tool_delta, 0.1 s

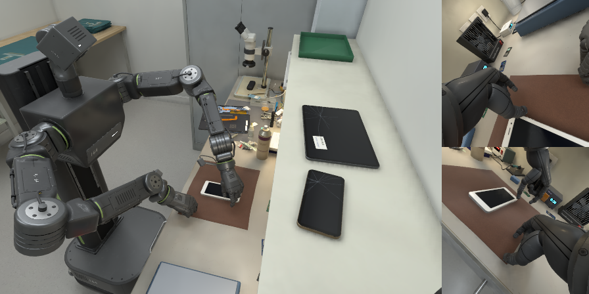R -112 761 602, 2 98 17, 100 -2 -3, 24, tips 13 14 105, 13 64 106, 5 37 62, -9 33 55, -17 33 50. L 32 730 625, -5 100 0, -49 -2 87, 23, tips 13 -14 104, 13 -63 105, 5 -36 63, -8 -34 56, -18 -33 50. Base. Camera 1525, 1 62 78, 100 -1 0

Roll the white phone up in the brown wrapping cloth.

R499500504500500500501t500500500i500500500m500500500r500500500l500500500 L503478501502499474501t500501500i500499500m500500500r500500500l500500500 B500500500
